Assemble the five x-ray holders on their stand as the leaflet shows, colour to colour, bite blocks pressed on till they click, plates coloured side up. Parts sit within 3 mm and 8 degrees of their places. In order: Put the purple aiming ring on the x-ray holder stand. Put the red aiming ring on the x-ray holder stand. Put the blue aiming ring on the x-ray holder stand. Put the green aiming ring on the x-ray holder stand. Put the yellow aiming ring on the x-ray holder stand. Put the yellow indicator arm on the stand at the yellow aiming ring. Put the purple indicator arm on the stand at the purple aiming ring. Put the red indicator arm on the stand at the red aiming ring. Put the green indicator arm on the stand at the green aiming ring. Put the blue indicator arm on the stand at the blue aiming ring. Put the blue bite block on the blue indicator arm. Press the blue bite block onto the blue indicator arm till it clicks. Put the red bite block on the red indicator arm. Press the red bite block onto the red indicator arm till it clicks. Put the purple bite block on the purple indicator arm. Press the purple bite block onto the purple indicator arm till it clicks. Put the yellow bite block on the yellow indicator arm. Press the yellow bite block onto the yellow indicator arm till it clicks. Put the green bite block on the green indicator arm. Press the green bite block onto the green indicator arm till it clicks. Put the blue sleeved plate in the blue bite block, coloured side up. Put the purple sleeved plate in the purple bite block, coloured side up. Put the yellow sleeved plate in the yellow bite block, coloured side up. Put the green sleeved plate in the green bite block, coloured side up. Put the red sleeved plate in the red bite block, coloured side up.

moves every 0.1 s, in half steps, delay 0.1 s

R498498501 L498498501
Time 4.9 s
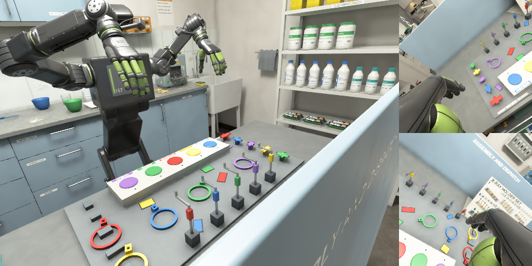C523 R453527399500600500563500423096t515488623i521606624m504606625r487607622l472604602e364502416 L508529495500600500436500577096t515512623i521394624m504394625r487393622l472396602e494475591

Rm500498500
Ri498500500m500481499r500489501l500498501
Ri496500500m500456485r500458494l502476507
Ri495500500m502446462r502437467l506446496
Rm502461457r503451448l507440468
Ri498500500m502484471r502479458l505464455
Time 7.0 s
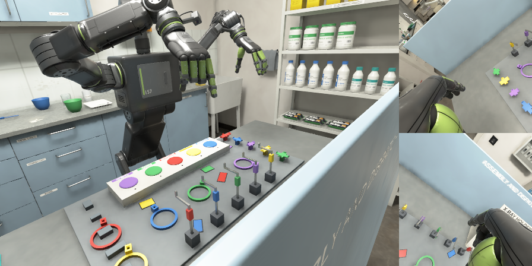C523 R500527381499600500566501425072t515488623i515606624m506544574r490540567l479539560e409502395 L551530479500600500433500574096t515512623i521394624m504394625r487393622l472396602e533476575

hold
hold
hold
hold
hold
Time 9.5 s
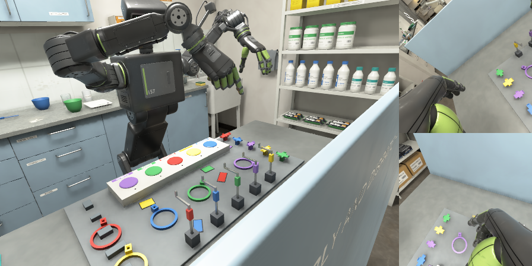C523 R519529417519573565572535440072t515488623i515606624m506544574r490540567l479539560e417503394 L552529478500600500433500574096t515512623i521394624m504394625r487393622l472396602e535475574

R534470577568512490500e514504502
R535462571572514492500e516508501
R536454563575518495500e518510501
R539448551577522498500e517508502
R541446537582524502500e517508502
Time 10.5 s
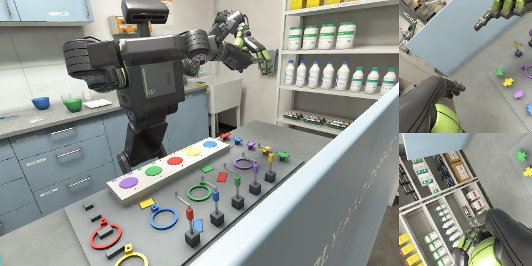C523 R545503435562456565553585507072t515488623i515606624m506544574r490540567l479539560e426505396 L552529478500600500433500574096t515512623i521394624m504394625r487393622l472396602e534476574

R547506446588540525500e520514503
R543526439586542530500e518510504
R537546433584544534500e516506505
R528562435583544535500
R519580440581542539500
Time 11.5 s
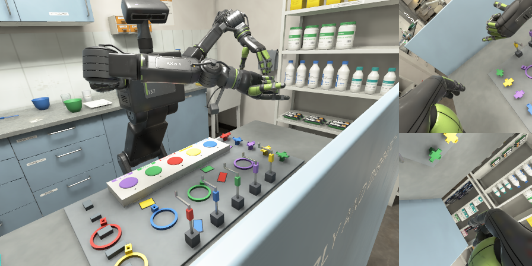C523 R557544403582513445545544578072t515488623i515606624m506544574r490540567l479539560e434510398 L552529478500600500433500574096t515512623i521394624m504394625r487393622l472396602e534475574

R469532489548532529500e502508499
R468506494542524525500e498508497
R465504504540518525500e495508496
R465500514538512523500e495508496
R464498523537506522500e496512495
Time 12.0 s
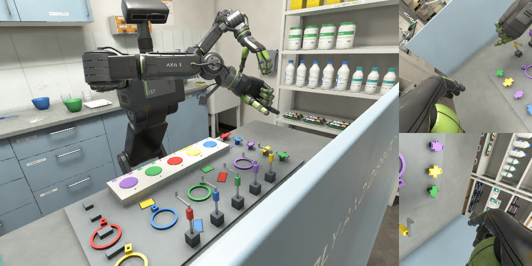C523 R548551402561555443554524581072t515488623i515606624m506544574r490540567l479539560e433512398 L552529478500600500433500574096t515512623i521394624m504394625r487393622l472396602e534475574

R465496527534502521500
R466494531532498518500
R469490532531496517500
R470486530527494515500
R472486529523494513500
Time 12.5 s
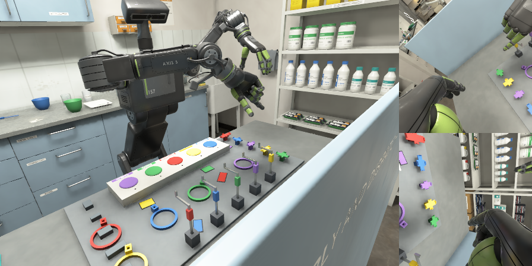C523 R539550411550579464549509587072t515488623i515606624m506544574r490540567l479539560e432514396 L552529478500600500433500574096t515512623i521394624m504394625r487393622l472396602e535475574

R475486527519492511500
R479488522516494508500
R484488515514496505500
R486490511508496504500
R491492507505496504500
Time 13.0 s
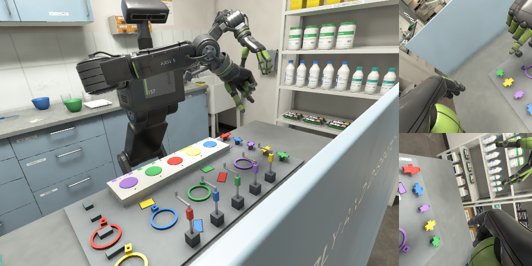C523 R534548417546586477544500590072t515488623i515606624m506544574r490540567l479539560e431515396 L552529478500600500433500574096t515512623i521394624m504394625r487393622l472396602e535475574

R495496504
hold
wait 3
R496496501
R493496501
hold
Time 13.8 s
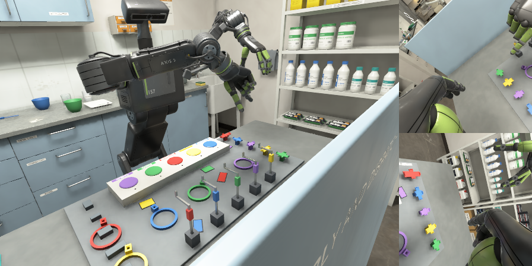C523 R534547418545587479544500590072t515488623i515606624m506544574r490540567l479539560e431516396 L552529478500600500433500574096t515512623i521394624m504394625r487393622l472396602e535475574

hold
hold
R499520498t500509502i500491502
R502548496t500512502i500489502
R505576494t500513501i500486501e503538498
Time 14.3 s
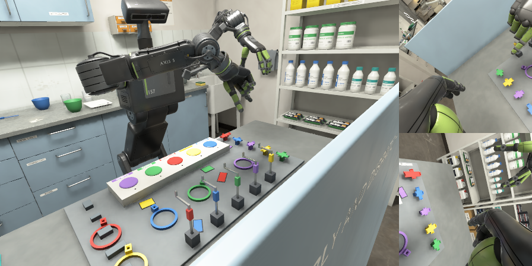C523 R534550417545587479544500590064t515493624i515600625m506544574r490540567l479539560e431518396 L552529478500600500433500574096t515512623i521394624m504394625r487393622l472396602e535475574

R507594492t500510500i500489500e504544499
R507604492t500509499i500490499e503554498
R505606494t500510500i500490500e502562503
R504594495500500497500t500511500i500488500e505554504 Le503492498
R504586495t500511500i500488500
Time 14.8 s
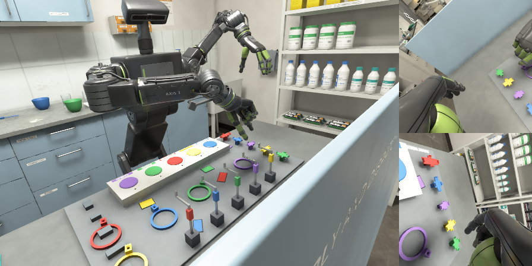C523 R536576416545587479543499590037t515510625i515581625m506544574r490540567l479539560e432532396 L552529478500600500433500574096t515512623i521394624m504394625r487393622l472396602e535475574

R501568494t500509500i500489500
R500540497t500509500i500495500
R499520498t500501499i500496499
Rt501513497i502484496m500500498r500500498l500501498
Rt500504499i500496499m501500500r500500499l500501500
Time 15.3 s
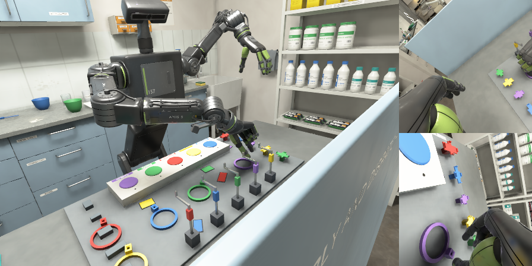C523 R537590414546586479543499590019t515522624i516568625m506544574r490540566l479539560e433539397 L552529478500600500433500574096t515512623i521394624m504394625r487393622l472396602e535475574

Rt501514497i501489497m500500498r500501498l500500498
R497500500t499497501i498508502m500500501r500500501l500500501
R503510498498502501500r500500501
R509522493500502503500t499493502l500500501
R513526490
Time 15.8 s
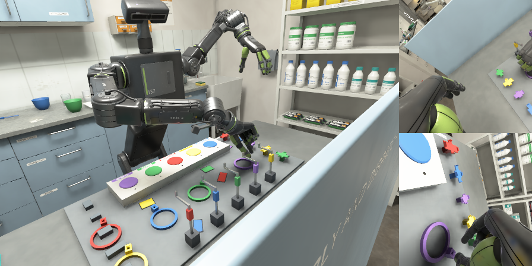C523 R538592414545587478544500590013t515527624i515566625m506544574r490540566l479539559e435540398 L552529478500600500433500574096t515512623i521394624m504394625r487393622l472396602e535475574

R511526491
R508522494498500501500i500501500
R505516496
R503512498
R503508498
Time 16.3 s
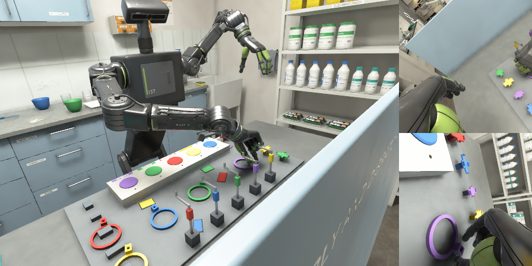C523 R541598412544587478544501590016t515525624i515568625m506544574r490540566l478539559e438544401 L552529478500600500433500574096t515512623i521394624m504394625r487393622l472396602e535475574

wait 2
R497498500
hold
Rt500505500i500495500
hold
Rt500505500i500495500
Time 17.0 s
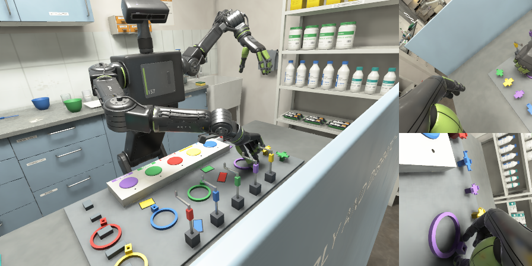C523 R542599412544587478544501590012t515528624i515566625m506544574r490540566l478539559e439544401 L552529478500600500433500574096t515512623i521394624m504394625r487393622l472396602e535475574

Rt500504500i500495500
Rt500504500i500495500
Rt500504500i501495500
Rt500504500i501495500
Rt500502499i500497499
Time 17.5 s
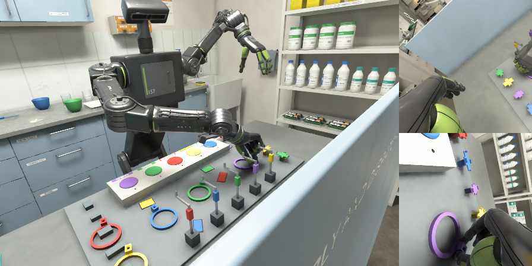C523 R542599412544587478544501590004t515533625i516560626m506544574r490540566l478539559e439544401 L552529478500600500433500574096t515512623i521394624m504394625r487393622l472396602e535475574

Rt501507497i501492497m500500498r500500498l501500499
Rt501512496i502488495m500500497r500500497l501500497
Rt501513496m500500497r500500497
Ri502489496m500500497r500500497l501500497
Rm500500497r500500497
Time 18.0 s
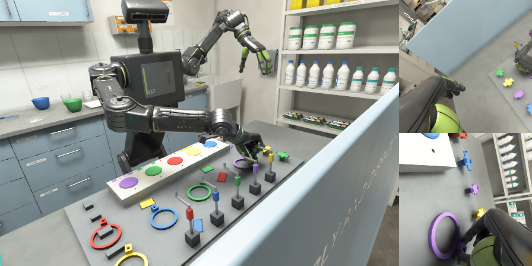C523 R542599412544587478544501590002t515534624i516558625m506544571r490540563l479539557e439544401 L552529478500600500433500574096t515512623i521394624m504394625r487393622l472396602e535475574

Rm500500497r500500497l500500498
Rm500500497r500500497l500500498
R496492501
R492472499m500500497r500501497l500501498e494480492
R478452494499502498500e478470482
R441452482500508500500t502513496m500500497l500501498e440466465
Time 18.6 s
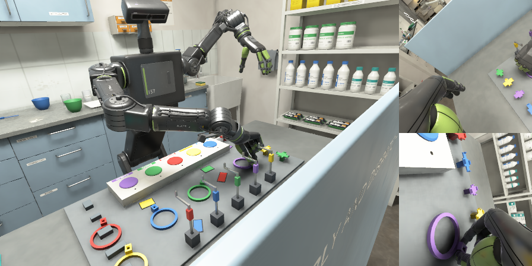C523 R541596411544587478544501590002t515534624i516558625m507544566r490540558l479540553e436541399 L552529478500600500433500574096t515512623i521394624m504394625r487393622l472396602e535476574

R403464469502512499500e403470456
R381478461502512499500m500501498r499501499l500501499e381480461
R375484460500512500500e377482471
R374490461500514500500e373486482
R377492461500514500500r500502499e374488494
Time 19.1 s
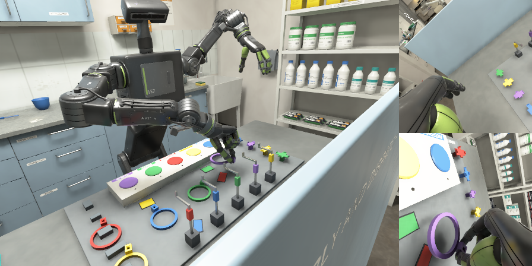C523 R514588402542586473554500584002t515534624i516558625m507545563r490541556l478541551e405534390 L552529478500600500433500574096t515512623i521394624m504394625r487393622l472396602e535476574

R377494461501514502500e375492505
R375494460501514502500e378492516
R374496461501514502500e377494527
R375496460500514500500e384492537
R375498460500514500500e390486544
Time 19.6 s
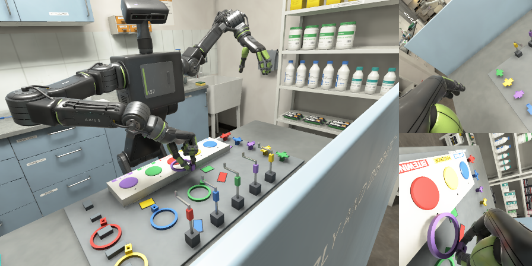C523 R481587391538587468565500576002t515534624i516558625m507545563r490543556l478542551e372532395 L552529478500600500433500574096t515512623i521394624m504394625r487393622l472396602e535475574

R378498460500514500500
R386498464501512502500
R397498468501512502500
R422504477500510500500
R447506483
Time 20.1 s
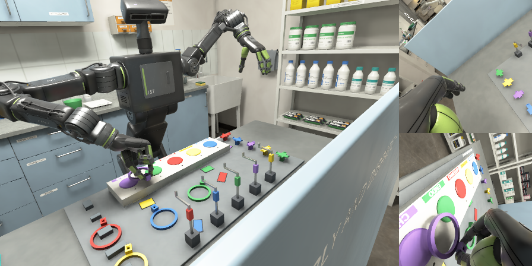C523 R450587381535586464574499568002t515534624i516558625m507545563r490543556l478542551e349529408 L552529478500600500433500574096t515512623i521394624m504394625r487393622l472396602e535476574

R474504492
hold
R500500500500502503500
hold
R501498502500500500500
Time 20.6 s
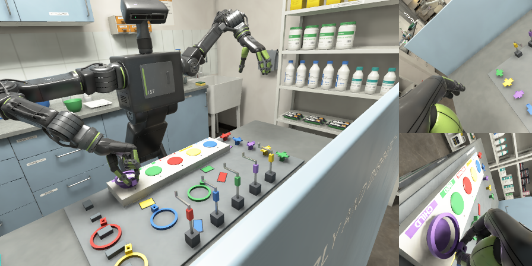C523 R445588379533587463575500566002t515534624i516558625m507545563r490543556l478542551e348528410 L552529478500600500433500574096t515512623i521394624m504394625r487393622l472396602e535475574

hold
R500498503
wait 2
R501498502
R502498503
hold
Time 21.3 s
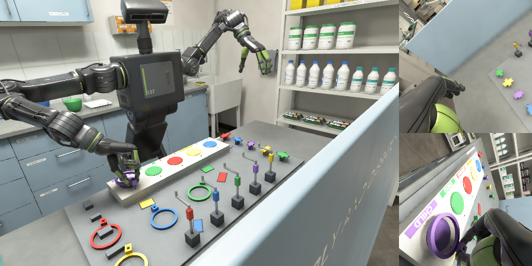C523 R446588380534587463575500567002t515534624i516558625m507545563r490543556l478542551e348528410 L552529478500600500433500574096t515512623i521394624m504394625r487393622l472396602e535475574

hold
hold
R500500500501502502500
R500502497502504503500
R500506497
R500510500501502502500
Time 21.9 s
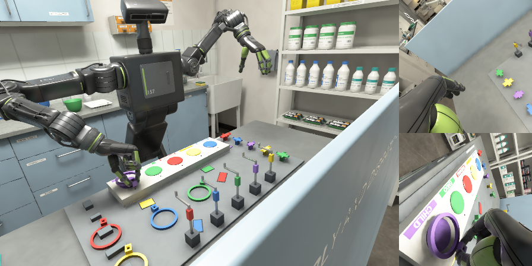C523 R446589379532587463576500565002t515534624i516558625m507545563r490543556l478542551e348529409 L552529478500600500433500574096t515512623i521394624m504394625r487393622l472396602e535475574

R501510502
R500508503
R500504503
R500502503
hold
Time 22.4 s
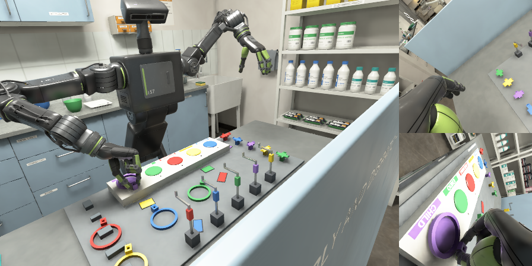C523 R446591379531588464576500565002t515534624i516558625m507545563r490543556l478542551e349529409 L552529478500600500433500574096t515512623i521394624m504394625r487393622l472396602e535475574

hold
hold
Rt502506498i501495498
Rt501500500i500499500
Rt500498500i500502500
Rt500496500i500504500
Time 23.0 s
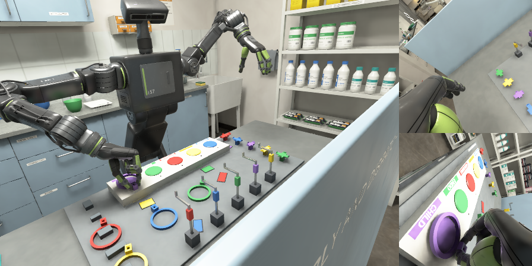C523 R446592379531588464576500565004t515533624i516559625m507545563r490543556l478542551e349529409 L552529478500600500433500574096t515512623i521394624m504394625r487393622l472396602e535475574

Rt500494500i499507500m500500502r500499502l500499501
R500498500m500501504r500497503l501497503
R500498500i499504500m500499504r500499505l501498505
Rm500498507r500499504
Rl500500502
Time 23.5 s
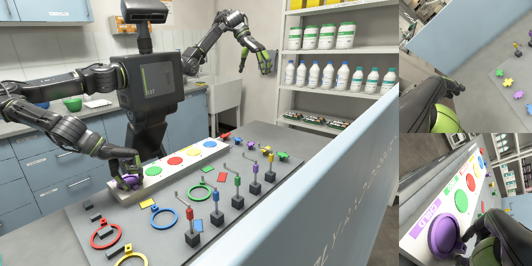C523 R446592379531588464576500565014t515527624i515567625m507545567r490541560l479539555e349529409 L552529478500600500433500574096t515512623i521394624m504394625r487393622l472396602e535475574

Rm499501504r500500502l500500503
Rm499500502r500500502l500500504
Rm500500502r500500502l500500503
Rm500500502r500500502
R496488505t500499500i500501500m500500502r500500502
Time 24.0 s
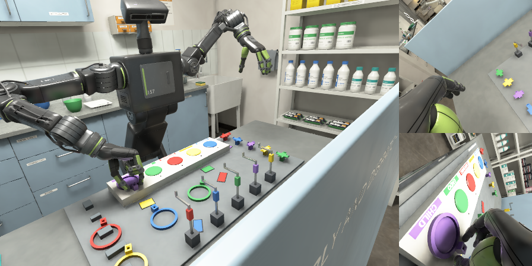C523 R446592379531588464576500565014t515526624i515567625m506543573r490541564l478539559e349529409 L552529478500600500433500574096t515512623i521394624m504394625r487393622l472396602e535475574

R493472511r500500502l501500500
R484460499503504500500
R473460475506508505500
R464474447513514510500
R461494424517520512500
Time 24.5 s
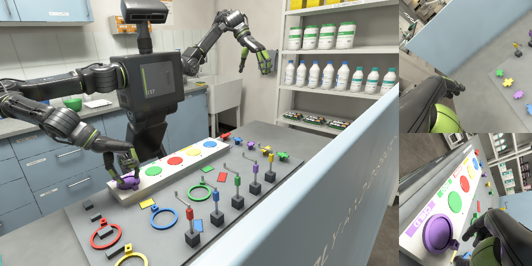C523 R441584376528590465579500562015t515525624i515568625m506543574r490541566l479539559e347528410 L552529478500600500433500574096t515512623i521394624m504394625r487393622l472396602e535475574

R464510417517520512500
R466518423517518512500
R472518441515514509500
R481516462509510505500
R490512480
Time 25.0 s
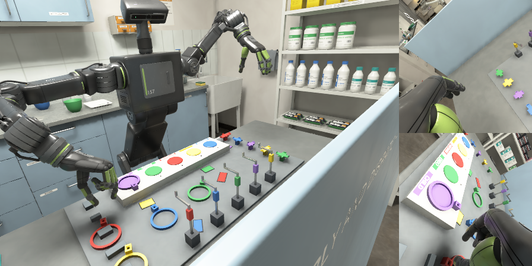C523 R432588357514596477588499548015t515525624i515568625m506543574r490541566l479539559e354530405 L552529478500600500433500574096t515512623i521394624m504394625r487393622l472396602e535475574

R495504494500502503500
hold
hold
hold
hold
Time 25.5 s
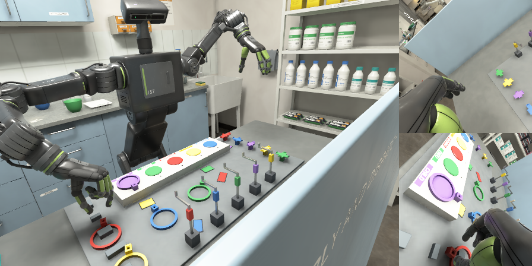C523 R431590355512597477588500547015t515525624i515568625m506543574r490541566l479539559e355530404 L552529478500600500433500574096t515512623i521394624m504394625r487393622l472396602e535476574

R503516498
R507534492
R507536492501500502500
R504530495e514502489
R503522498
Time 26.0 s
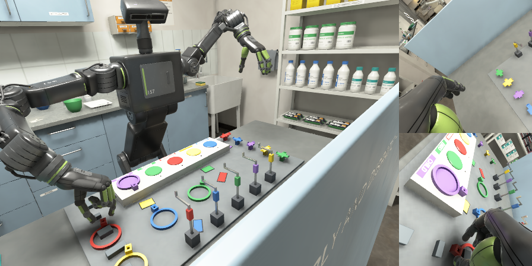C523 R432597353511597478588500547015t515525624i515568625m506543574r490541566l479539559e358531402 L552529478500600500433500574096t515512623i521394624m504394625r487393622l472396602e535476574

R500512497
R500506500
hold
hold
hold
Rt500505500i500495500
